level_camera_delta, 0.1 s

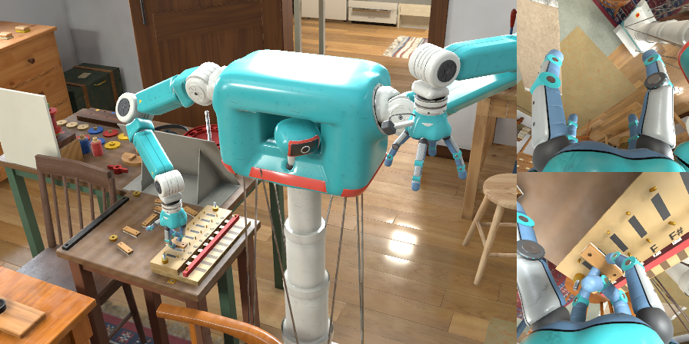R -318 1089 1473, -4 100 2, 89 4 -45, 71, tips 0 -102 103, 15 0 125, 0 -17 79, -14 0 125. L 298 603 1024, 0 100 -1, -90 0 44, 126, tips 0 73 123, 73 0 123, 0 -73 123, -73 0 123. Base. Camera 1162, -3 50 86, 100 6 0

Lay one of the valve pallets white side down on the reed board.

R500506500t500501500i488500495m500500500r512500494 L500500500 B500500500
